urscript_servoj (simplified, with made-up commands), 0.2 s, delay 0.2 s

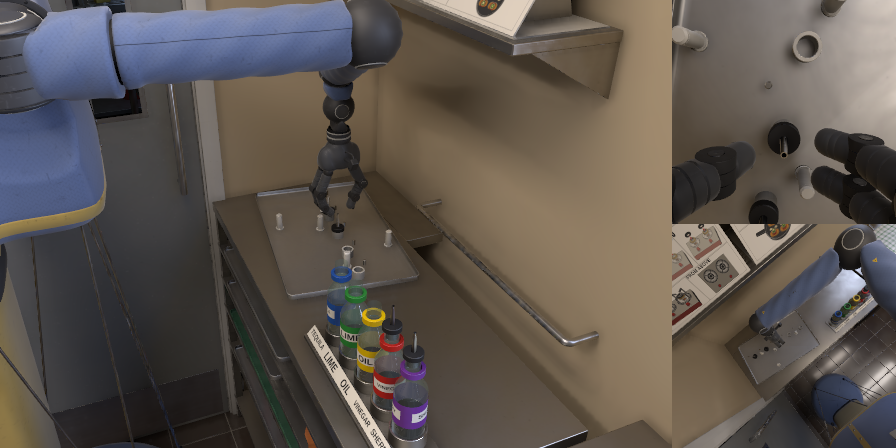R joints 93 10 -115 93 -66 1 -12, 728 80 106, 0 -1 -100, -100 -8 0, 42, tips 0 -33 177, 15 32 178, -15 32 178. Torso joints 898. Base. Camera 197 -1327 919, 30 81 -50, 94 -35 0
servoj([1.6172, 0.1669, -2.0065, 1.6193, -1.1501, 0.0189, -0.2013])
rq_move(185)
set_thumb([0.000, -0.033, 0.177])
set_index([0.015, 0.032, 0.178])
set_middle([-0.015, 0.032, 0.178])
set_torso([0.898])
set_base([0.000, 0.000, 0.0000])

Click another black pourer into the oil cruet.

servoj([1.6117, 0.1565, -2.0049, 1.6070, -1.1456, 0.0123, -0.2014])
set_base([0.000, 0.000, 0.0004])
